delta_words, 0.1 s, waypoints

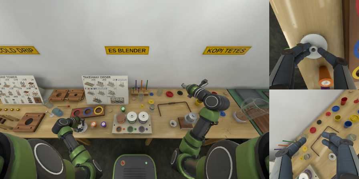R 365 529 414, 25 73 64, 77 25 -59, 42, tips 0 -30 146, 12 29 147, -12 29 147. L -453 869 277, 1 100 -1, 26 1 97, 18, tips 0 18 145, 12 -17 147, -12 -17 147. Base. Head 0 52. Camera 896, 0 78 62, 100 0 0

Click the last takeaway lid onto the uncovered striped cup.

R right 0 tipaway 0 close 1t500500500i500500500m500500500 L right 30 up 60 away 10 tipaway 1 close 16t500493498i500506498m500505498 B500500500 E501501
